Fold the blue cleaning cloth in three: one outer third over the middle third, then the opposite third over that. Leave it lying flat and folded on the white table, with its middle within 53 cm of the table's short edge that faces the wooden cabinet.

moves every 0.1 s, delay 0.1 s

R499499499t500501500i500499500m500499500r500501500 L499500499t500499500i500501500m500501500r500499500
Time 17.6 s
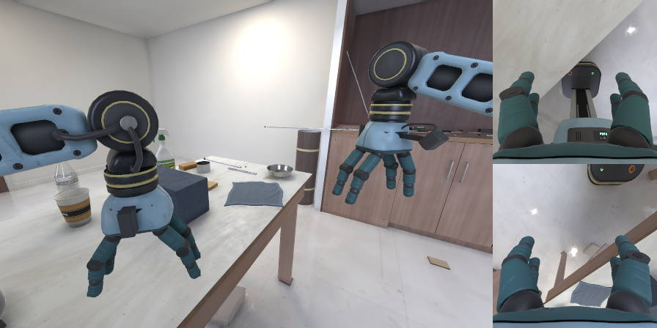C517 R564543341500600500403500477112t519434631i519566631m481566631r481434631e596519279 L465562312500600500597500523112t519566631i519434631m481434631r481566631e409522261

R498500503501505502500t500512500i500488500m500488500r500512500 L498500500t500488500i500512500m500512500r500488500
R496500508503512504500e502508509 L496500503501499500500
R492502519506524509500t500511500i500489500m500489500r500511500e506516515 L493501508503499501500t500489500i500511500m500511500r500489500
R487503531510537513500t500510499i500490499m500490499r500510499e508522520 L489501513505498502500t500489500i500511500m500511500r500489500
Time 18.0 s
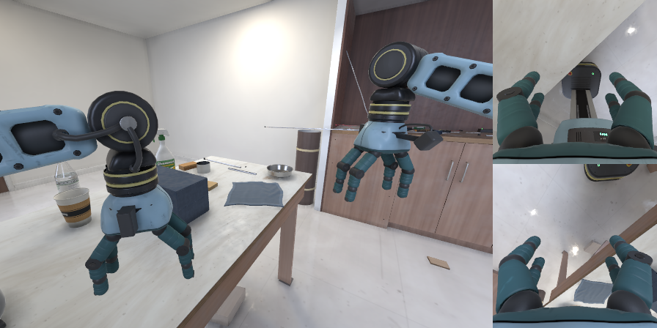C517 R563543343497600502401498486095t519445631i519556632m481556632r481444632e596520280 L464562312500600500597500523096t519555631i519444632m481444631r481556631e409523261

R484504541512549518500t500511500i500490500m500490500r500510500e507519516 L484502518506497502500t500489500i500511500m500511500r500489500
R481505546514556521500t500511500i500489500m500489500r500511500e506517513 L480503523507497502500t500489500i500511500m500511500r500489500
R479504548515560522500t500512500i500489500m500489500r500511500 L477504527509496503500t500489500i500511500m500511500r500489500
R478504549516561522500t500512500i500489500m500489500r500511500e502511509 L475504529510496504500t500489500i500511500m500511500r500489500
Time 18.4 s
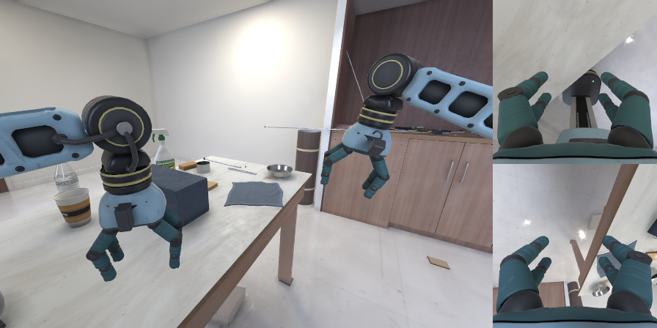C517 R558545355485597518407480532075t519455631i519547631m481547631r481453631e598526286 L459563318498600506597500526075t519545631i519454631m481454631r481546631e408523261

R477506550515560524500t500512500i500489500m500489500r500511500 L474504531510496504500t500489500i500511500m500511500r500489500
R476509551515559526500t500512500i500489500m500489500r500511500 L473504531510496504500t500488500i500511500m500511500r500489500
R474515554513556530500t500512500i500488500m500488500r500512500 L473504532510495504500t500488500i500512500m500512500r500488500
R472522558511551536500t500505500i500488500m500488500r500512500e486506516 L473504531511495504500t500494500i500512500m500512500r500488500
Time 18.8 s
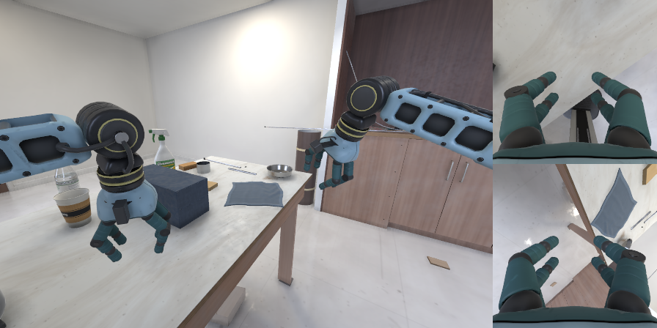C517 R549547376484586549468448579046t519471631i519533632m481533632r481467632e597529289 L449565331492598518595502532046t519530632i519467632m481467632r481533632e407525261

R470530562511546542500t500505500i500494500m500494500r500506500e485510520 L474504531511495503500t500494499i500506499m500506499r500494499
R469536565511542546500t500503500i500494500m500494500r500506500e485518524 L474504531511496503500i500506499m500506499r500494499
R469539566512540548500t500505499i500494498m500494498r500506498e481524529 L474504532510496504500t500495498i500506498m500506498r500494498
R468541567512539549500t500511497i500484495m500484495r500516495e473526532 L474505532510496504500t500489497i500516495m500516495r500484495
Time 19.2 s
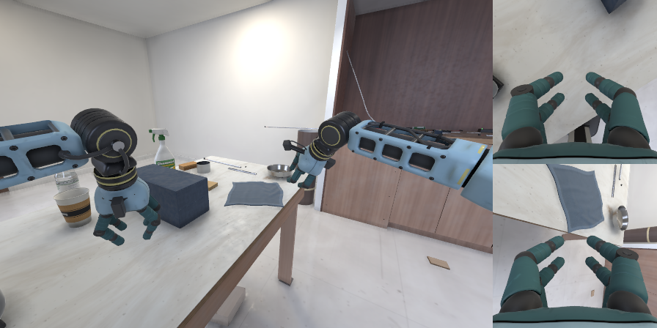C517 R539557398479570568540442571030t519478631i519524632m481524632r481476632e592532296 L440566342487595529593501537030t519522631i519476631m481476631r481524631e406527262

R468541566512538549500t500501500i500498500m500498500r500502500e464531535 L475504531510496504500t500496500i500506499m500506499r500494499
R469541564512535547500t500498501r500498501 L475504529510496504500t500491497i500515495m500515495r500485495
R472540559511528541500i500506502m500506502 L478504526509496503500t500506502i500493503m500493503r500507503
R478538553510521533500 L481503523508496503500
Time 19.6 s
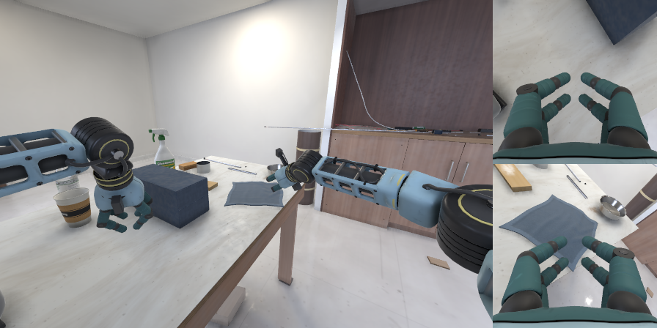C517 R529571422480548585590474535022t519481631i519519631m481519631r481481631e581541307 L431568353481591538591501542010t519514629i519488628m481488628r481512628e407529264

R485533542508514523500 L486502517507497502500
R491525530507508515500t500499500 L490501512505498502500
R495515517505504508500 L494500507
hold
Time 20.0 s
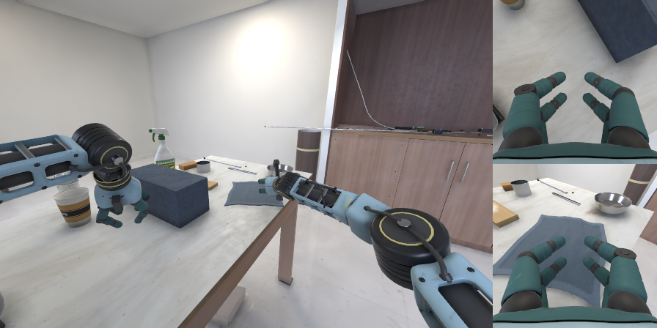C517 R524582436483536592598498519026t519479631i519521631m481521631r481479631e564555314 L426569359478587544589500545026t519521631i519479631m481479631r481521631e407530265

R499501502 L499499500501500500500
hold
R500499498501500500500
hold
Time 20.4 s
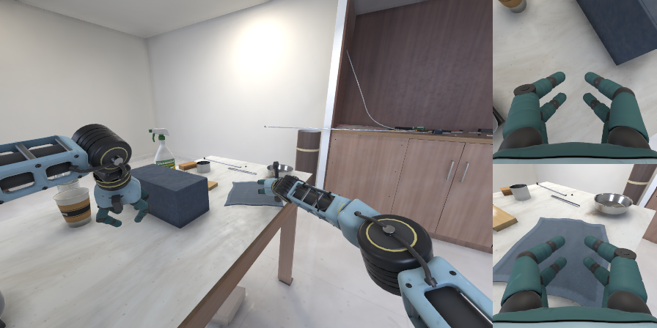C517 R523583438483535592598500518026t519479631i519521631m481521631r481479631e560558315 L426569360478587544589500545026t519521631i519479631m481479631r481521631e407530266

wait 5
L500499498
hold
hold
hold
R500500498
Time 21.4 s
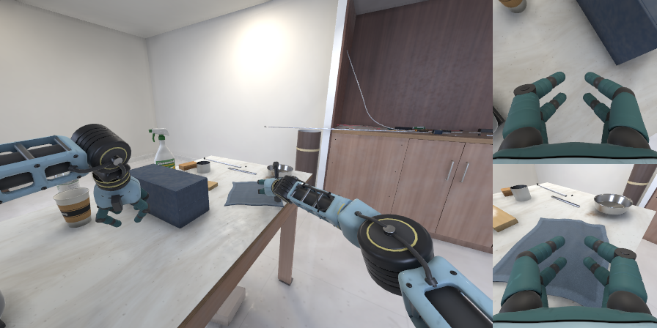C517 R523583438483534592598500518026t519479631i519521631m481521631r481479631e560558315 L426568360478587544589500545026t519521631i519479631m481479631r481521631e407530266

R501502497498500500500
R501504497497500500500
R502505496496500499500
R502506496496501499500
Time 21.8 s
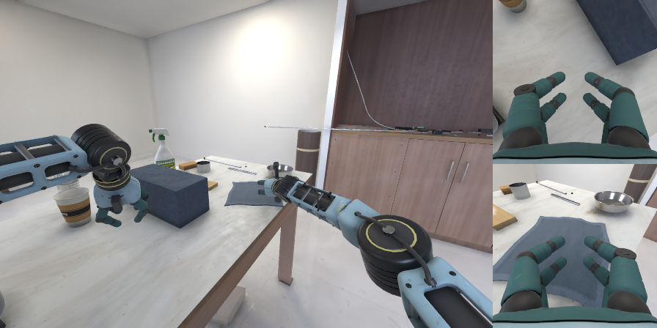C517 R523584438483536592598500518026t519479631i519521631m481521631r481479631e560559315 L426568360478587544589500545026t519521631i519479631m481479631r481521631e407530266

R502506496
R502506496497500500500
R503506496496500500500
R503506496496500499500
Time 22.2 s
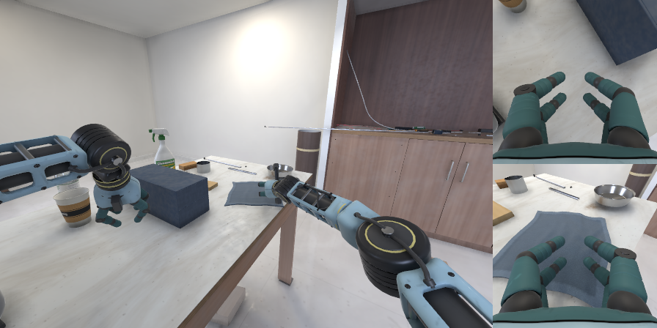C517 R524586438484539590598500518026t519479631i519521631m481521631r481479631e560559315 L426568360478587544589500545026t519521631i519479631m481479631r481521631e407530266

R502505496496500499500
R502505496
R501506496497500500500
R501506496
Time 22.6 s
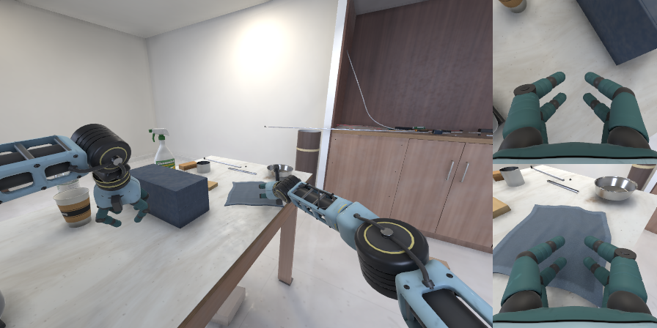C517 R525588437484544588598500518026t519479631i519521631m481521631r481479631e559560316 L426568360478587544589500545026t519521631i519479631m481479631r481521631e407530266

R501506497
R501506497
R501506497
R500506497
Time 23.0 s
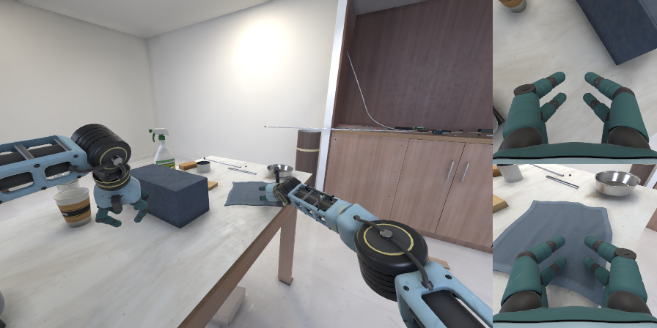C517 R525591437484545588598500518026t519479631i519521631m481521631r481479631e559561316 L426568360478587544589500545026t519521631i519479631m481479631r481521631e407530266

R500506497
R500506498
R500506498
R500507498
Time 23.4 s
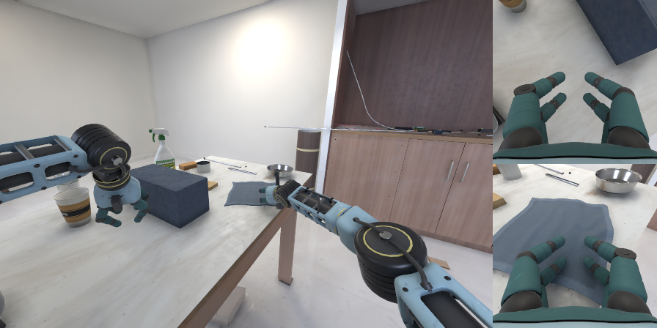C517 R525593437484545588598500518026t519479631i519521631m481521631r481479631e559562316 L426568360478587545589500545026t519521631i519479631m481479631r481521631e407530266

R500499498
hold
hold
hold
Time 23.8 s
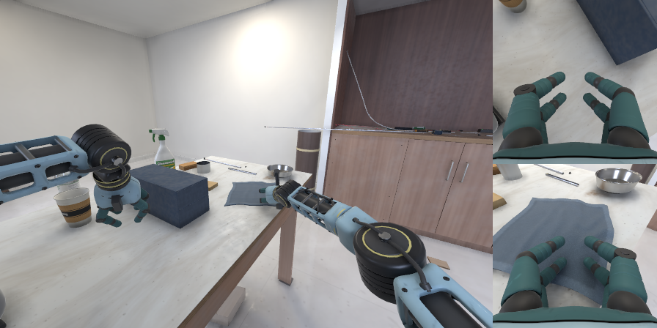C517 R525593437484545588598500518026t519479631i519521631m481521631r481479631e559562316 L426569360478587544589500545026t519521631i519479631m481479631r481521631e407530266

hold
hold
R500500494
R499500490
R499499483500499500500
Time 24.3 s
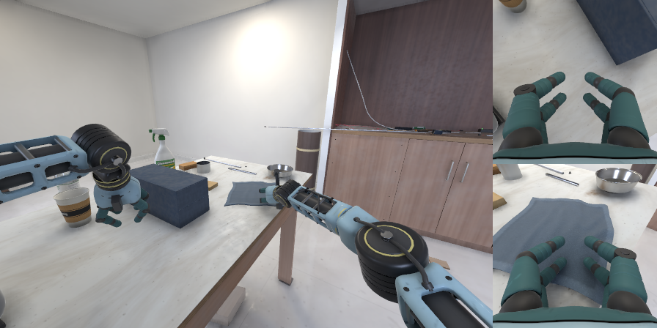C517 R525593436484545588598500518026t519479631i519521631m481521631r481479631e560562316 L426568360478587544589500545026t519521631i519479631m481479631r481521631e407530266

R499500476499499499500r500499500
R499500471499498500500
R498501468499498500500
R498501468499497500500
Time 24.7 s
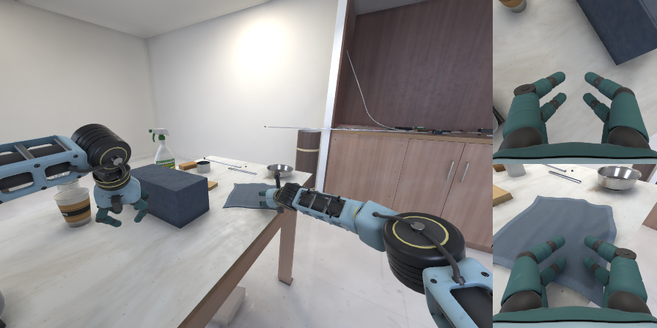C517 R524593429483546587598500519026t519479631i519521631m481521631r481479631e569557314 L426568360478587544589500545026t519521631i519479631m481479631r481521631e407530266

R497501468e529500492
R495500467499497500500e528505492
R493500466499497500500m500501501e525505492
R488501464498497499500e519503493
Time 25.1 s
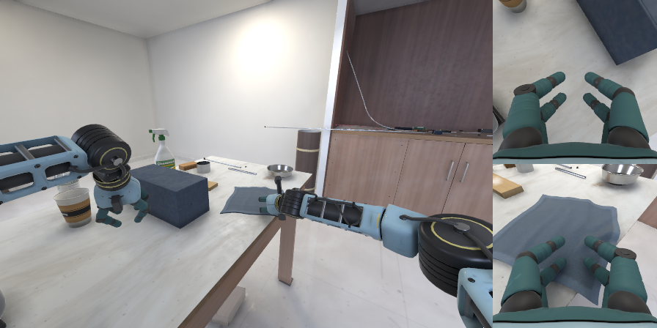C517 R523593418481546586598500522026t519479631i519521631m481521631r481479631e580555311 L426569360478587544589500545026t519521631i519479631m481479631r481521631e407530266

R483501461498497499500r500499501e516506494
R478501459498496499500e512508496
R475501458498496500500m500499500e510511497
R473501458498496500500e506513499
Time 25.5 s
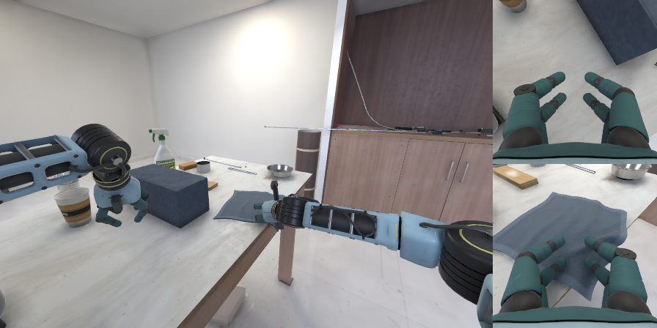C517 R517593404478548585597499526026t519479631i519521631m481522632r481479631e587557309 L426568360478587544589500545026t519521631i519479631m481479631r481521631e407530266

R473501457498496500500e504514500
R473501457499496499500e503514500
R473501457499496499500m500499499r500499500e501516501
R473501457498496500500e496518503
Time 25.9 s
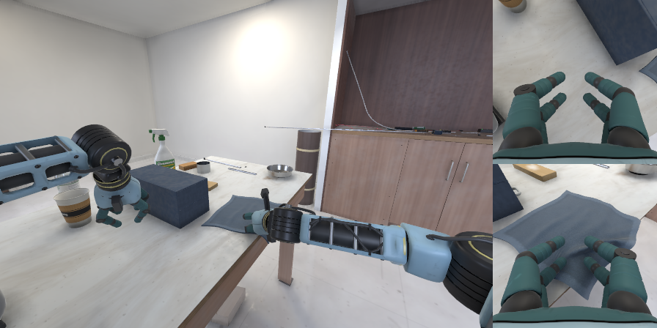C517 R508593390474549583595499530026t519479631i519521631m481522632r481479632e590561308 L426569360478587544589500545026t519521631i519479631m481479631r481521631e407530266

R472501457498496500500e495517504
R472501457498496500500e492516505
R472501457498495499500e488519505
R471501458e486525506
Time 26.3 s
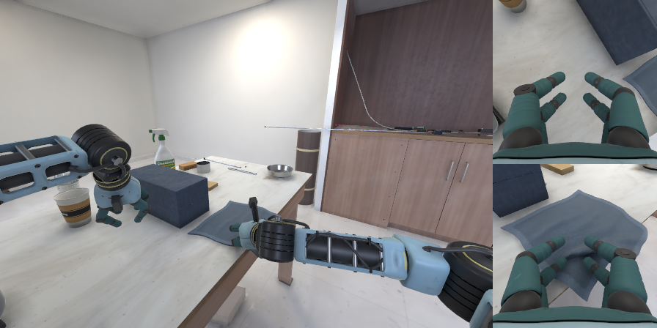C517 R499593375470550581594500534027t519479631i519521631m481521631r481479631e589566309 L426568360478587544589500545026t519521631i519479631m481479631r481521631e407530266

R469501460498496499500m500501500e478526508
R467501462499496499500e474528508
R465501463499496499500e468528508
R464501464498496500500r500498500e466530506
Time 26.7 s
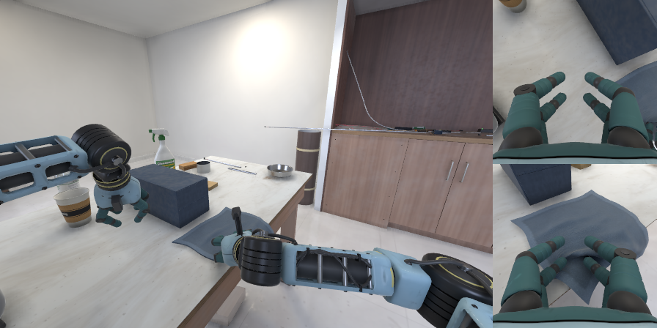C517 R488593361467551579592499539027t519479631i519521631m481521631r481479631e583574311 L426568360478587544589500545026t519521631i519479631m481479631r481521631e407530266

R465501465498496500500e464530504
R470499470498496500500e466528501 L501501500
R476495476499497499500e469522500 L503502501500499500500
R485487484499497499500m500500501 L507506505500498500500
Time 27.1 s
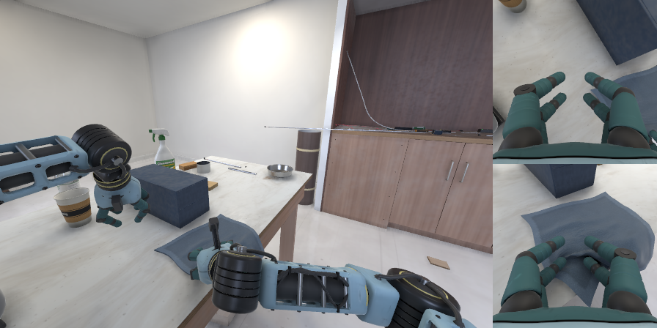C517 R477592350464553577590500543027t519479631i519521631m481522631r481478631e572584313 L426569360478587544589500545026t519521631i519479631m481479631r481521631e407531266

R493480489500496499500r500501500 L511510508500497500500
R500477492499493500500r500501500 L516514511500497500500
R504480491499489500500 L519517514500496500500
R507485490498484499500 L520518515501496500500
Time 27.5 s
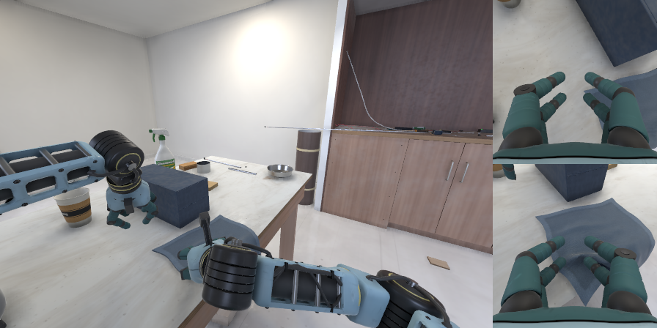C517 R475586346460554574588500548027t519479631i519521631m481522632r481478631e567585313 L430573363476587543588500548026t519521631i519479631m481479631r481521631e410532269

R509489488498480498500m500500499 L520519516501495500500
R509492487498479498500e530496494 L520518515501495500500
R508493486498480499500 L519517514500496500500
R507495489498484499500 L515514511500497500500
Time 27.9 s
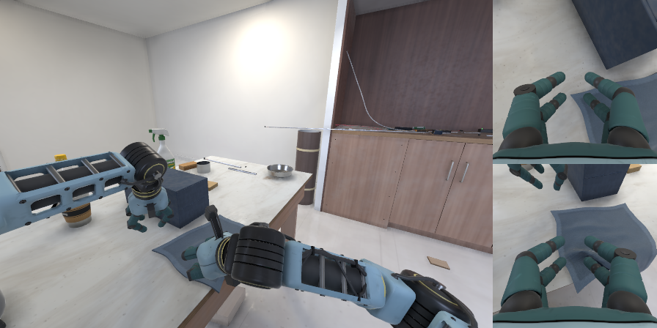C517 R477583342446556562575499566027t519478631i519521631m481522631r481478631e575584312 L436579369474587542585500553027t519521631i519479631m481479631r481521631e418535275

R505496492499488500500 L510509507501498500500
R502497495 L506505503
R500498497500497500500
hold
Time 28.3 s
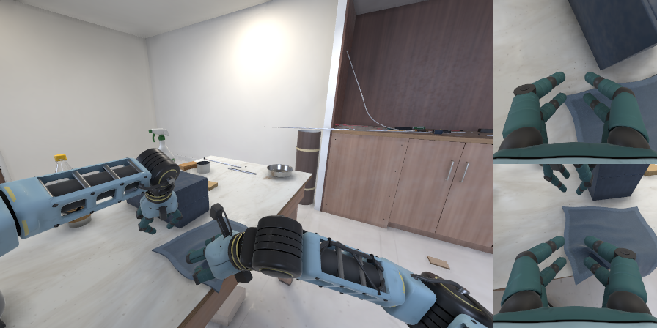C517 R478581339438557554565500576027t519478631i519521631m481522631r481478631e581583310 L440582372473587542583500555027t519521631i519479631m481479631r481521631e423537279

hold
hold
R501505501500497500500 L500504496
R502511503500493500500 L501510493
R503519506499489500500 L503518489499501501500
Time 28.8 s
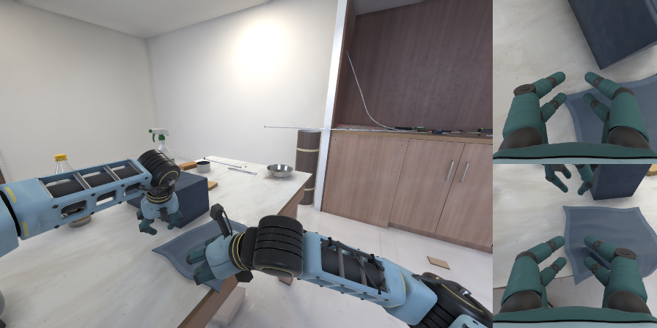C517 R478582339438557553565500576027t519478631i519521631m481522631r481478631e581583310 L440583372473587542583500555027t519521631i519479631m481479631r481521631e423537279

R503524507499487500500 L504523488
R503524506500489500500 L503523489
R502520504500493500500 L502520492
R501514501 L500514495
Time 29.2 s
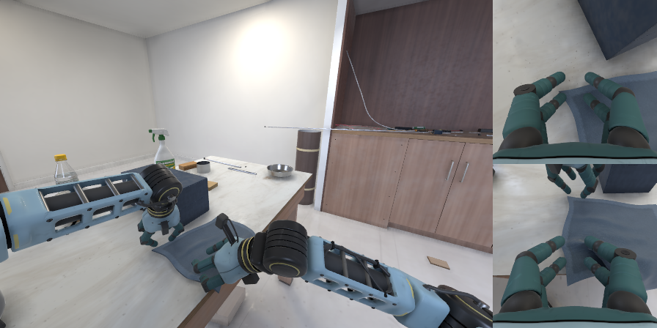C517 R479590341431558543553500585027t519478631i519521631m481522631r481478631e587587307 L441591368472587542584501554027t519521631i519479631m481479631r481521631e420538278

R500509500500499500500 L500509498
R500505499
L500502499
hold
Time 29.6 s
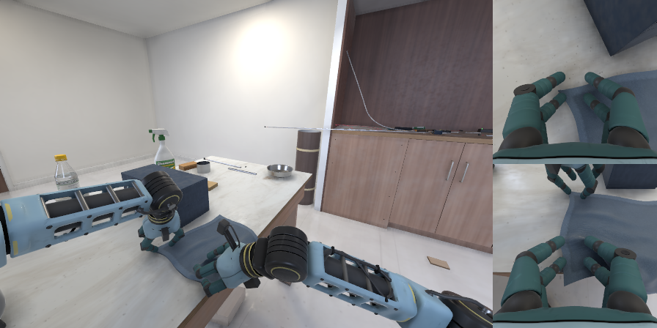C517 R479593342430558542551500586027t519478631i519521631m481522631r481479631e588589306 L441594368472587542584501555027t519521631i519479631m481479631r481521631e419539278

Rm500500501
hold
Rt500506500i500495500m500496501r500505500 Lt500495500i500506500m500506500r500495500
Rm500495500
Rt500506500m500495500r500505500 Lr500495500
Rt500506500i500495500m500494500r500505500 Lt500495500i500506500m500506500r500495500
Rt500506500i500495500m500494500r500505500 Lt500495500i500506500m500506500r500495500
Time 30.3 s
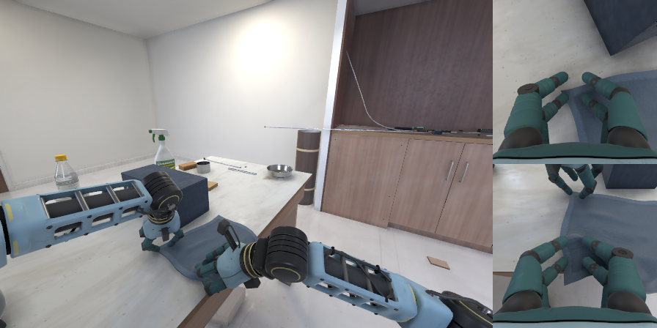C517 R479593342430558542551500586017t519484631i519517631m481518631r481482631e588589306 L441594368472587542584501555017t519517631i519484631m481483631r481518631e419539278

Rt500506500i500495500r500505500 Lt500495500i500506500r500495500
Rt500506500i500495500m500494500r500505500 Lt500495500i500506500m500506500r500495500
Rt500506500i500495500m500494500r500505500 Lt500495500i500506500m500505500r500495500
Rt500506500i500495500r500505500 Lt500495500i500506500m500505500r500496500
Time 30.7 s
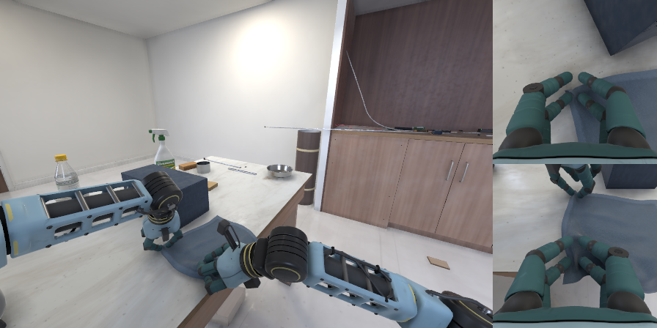C517 R479593342430558542551500586005t519491631i519512631m481513631r481487631e588589306 L441594368472587541584501555005t519511631i519490631m481489631r481513631e419539279

Rt500506500i500495500m500494500r500505500 Lt500495500i500506500m500505500r500496500
Rt500506500i500495500m500494500r500505500 Lt500495500i500506500m500506500r500495500
Ri500494499m500493499r500506499 L499502500t500495500i500506499m500506499
R499502500t500504499i500493499m500498499r500507499 L499503500t500494500m500502499r500499500
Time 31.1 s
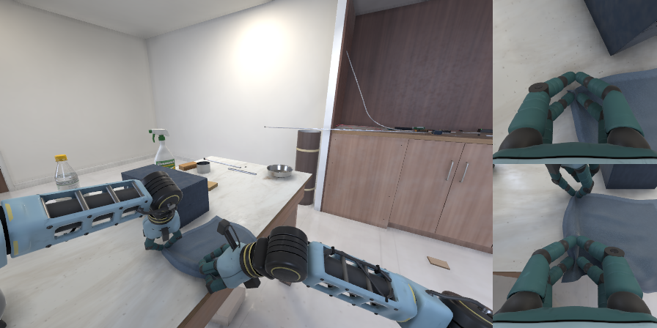C517 R479593342430558542551500586000t519496632i519509632m481510632r481490632e588589306 L441594368472587541584501555000t519507632i519494632m481492632r481511632e419539279

Ri500492499r500503499 Lt500495498i500508497m500508497r500494498
Ri500491498 Lt500487493i500521489m500520490r500481491
Rt500507496i500491495m500490496r500509496 Lt500479487i500533479m500532481r500469482
R499502500t500515492i500480489m500479490r500520490 Lt500474482i500540469m500539471r500462473
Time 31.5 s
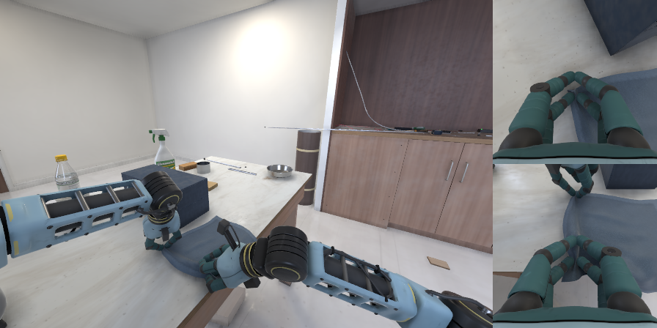C517 R479593342430558542551500586000t519496633i519508633m481510632r481491632e588589306 L441594368472587541584501554000t519505632i519495633m481493632r481510632e419539279

Rt500523486i500469479m500468481r500531481 Lt500475483r500462473
Rt500527482i500462472m500461473r500538473
Ri500462472 Lt500476484
R498501499
R495500496 L496501498
R490499493 L492500495501500500500
